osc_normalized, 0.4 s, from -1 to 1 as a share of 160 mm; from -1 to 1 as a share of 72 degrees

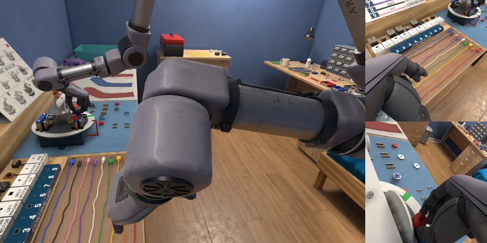R 303 -493 139, 6 -4 -100, -92 -39 -4, 12, tips 13 32 123, 22 63 125, 5 55 122, -12 43 56, -28 40 50. L 179 212 269, -53 -26 -81, -77 55 32, 96, tips 15 12 123, 26 -105 124, 5 -106 125, -16 -106 122, -40 -102 103. Base. Camera 269 486 568, -38 -80 -46, -91 40 5

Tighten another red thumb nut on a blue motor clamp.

[0.000, 0.000, 0.000, 0.000, 0.000, 0.000, 0.72, -0.090, -0.150, 0.055, 0.007, 0.097, 0.032, 0.000, 0.021, 0.006, 0.000, 0.000, 0.000, 0.000, 0.000, 0.000, 0.000, 0.000, 0.000, 0.000, 0.000, 0.000, -1.00, 0.000, 0.000, 0.000, 0.000, 0.000, 0.000, 0.000, 0.000, 0.000, 0.000, 0.000, 0.000, 0.000, 0.000, 0.000, 0.000, 0.000, 0.000]
